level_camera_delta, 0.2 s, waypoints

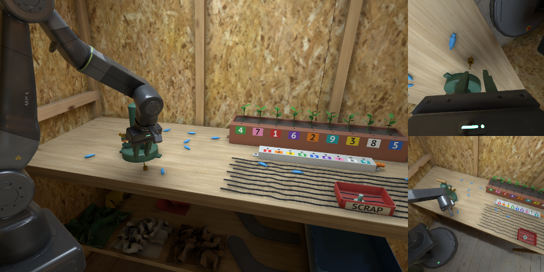R -222 410 830, -24 93 27, -76 0 -66, 32. Base. Camera 1341, 0 38 93, 100 0 0

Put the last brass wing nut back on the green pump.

R515525502503494503500 B500500500
